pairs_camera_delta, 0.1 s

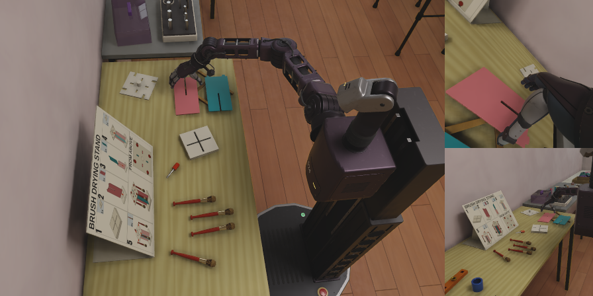R -142 -250 1550, -2 51 86, -99 10 -9, 81, tips 13 -17 100, 18 96 100, 3 97 102, -11 97 98, -24 94 81. Base. Camera 1240, 5 -53 -84

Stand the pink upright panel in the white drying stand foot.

position x=+0 y=+0 z=+1 rotation rx=-0.1 ry=-0.1 rz=+0.1 thumb thumb_x=+0 thumb_y=+0 thumb_z=+0 index index_x=+0 index_y=+0 index_z=+1 middle middle_x=+0 middle_y=+0 middle_z=+0 ring ring_x=+0 ring_y=+0 ring_z=-1 little little_x=+0 little_y=+1 little_z=+0 | base forward=+18 left=+9 turn_left=-1.4
